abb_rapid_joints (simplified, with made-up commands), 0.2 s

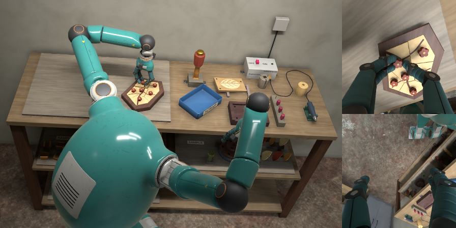R joints 68 139 0 113 -34 107 125, 290 -331 1113, 0 0 -100, 0 100 0, 126, tips 0 -75 146, 12 74 147, -12 74 147. L joints 131 107 -96 124 -77 86 -30, 409 360 865, -1 2 -100, 29 -96 -3, 13, tips 0 16 146, 12 -14 147, -12 -15 147. Torso joints 334. Base. Camera -542 -767 2190, 50 48 -72, 76 -65 9
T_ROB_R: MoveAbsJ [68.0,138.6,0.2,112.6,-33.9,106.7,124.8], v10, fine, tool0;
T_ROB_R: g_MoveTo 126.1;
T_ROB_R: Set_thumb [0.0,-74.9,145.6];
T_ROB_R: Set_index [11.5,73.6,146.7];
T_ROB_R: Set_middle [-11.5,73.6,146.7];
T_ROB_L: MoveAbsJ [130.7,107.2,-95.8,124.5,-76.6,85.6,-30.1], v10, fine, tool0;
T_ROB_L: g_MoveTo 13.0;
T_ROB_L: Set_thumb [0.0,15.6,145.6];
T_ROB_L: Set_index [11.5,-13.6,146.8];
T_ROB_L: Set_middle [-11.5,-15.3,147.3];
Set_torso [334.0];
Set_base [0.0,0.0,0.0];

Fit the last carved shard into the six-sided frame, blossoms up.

T_ROB_L: MoveAbsJ [130.2,107.2,-96.0,124.7,-77.1,84.9,-30.0], v30, fine, tool0;
T_ROB_L: g_MoveTo 0.0;
T_ROB_L: Set_thumb [0.0,11.5,144.5];
T_ROB_L: Set_index [11.5,-11.5,145.8];
T_ROB_L: Set_middle [-11.5,-11.0,145.3];
